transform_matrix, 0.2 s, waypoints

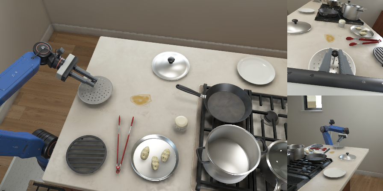R 471 -387 1010, -14 -90 -42, -99 15 0, 21. Camera -250 -787 2017, 56 12 -82, 19 -98 -1
matrix: -0.062 -0.988 -0.139 0.471 -0.419 0.152 -0.895 -0.387 0.906 0.003 -0.423 1.010; gripper: 0.021

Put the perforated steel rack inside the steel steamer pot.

matrix: -0.061 -0.988 -0.140 0.471 -0.419 0.152 -0.895 -0.386 0.906 0.004 -0.424 1.011; gripper: 0.000
